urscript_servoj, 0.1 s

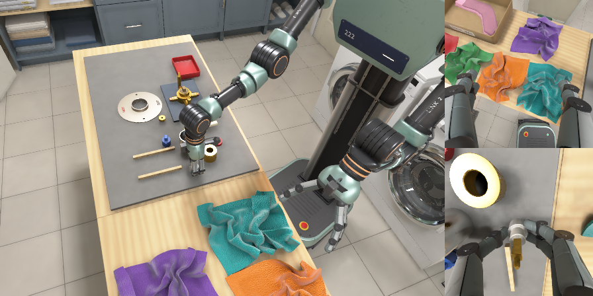R joints 45 -7 39 -5 -84 -67, 628 -169 39, 0 0 -100, 30 95 0, 23, tips 0 -24 145, 12 16 146, -12 16 146. L joints 24 0 113 0 -102 90, 603 239 279, 58 0 -82, 0 -100 0, 126, tips 0 75 145, 12 -74 147, -12 -74 147. Torso joints 792. Base. Camera 994 346 933, -43 -46 -78, -78 62 7
servoj([0.7818, -0.1183, 0.6832, -0.0866, -1.4637, -1.1759]) # right
rq_move(209) # right
set_thumb([0.000, -0.024, 0.145]) # right
set_index([0.012, 0.016, 0.146]) # right
set_middle([-0.012, 0.016, 0.146]) # right
servoj([0.4180, 0.0053, 1.9760, 0.0041, -1.7736, 1.5726]) # left
rq_move(0) # left
set_thumb([0.000, 0.075, 0.145]) # left
set_index([0.012, -0.074, 0.147]) # left
set_middle([-0.012, -0.074, 0.147]) # left
set_torso([0.792])
set_base([0.000, 0.000, 0.0000])

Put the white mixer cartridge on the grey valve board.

servoj([0.7902, -0.1182, 0.6607, -0.0873, -1.4518, -1.1736]) # right
rq_move(207) # right
set_thumb([0.000, -0.025, 0.145]) # right
set_index([0.012, 0.017, 0.146]) # right
set_middle([-0.012, 0.018, 0.146]) # right
servoj([0.4196, 0.0042, 1.9733, 0.0028, -1.7732, 1.5719]) # left
set_base([0.000, 0.000, 0.0002])
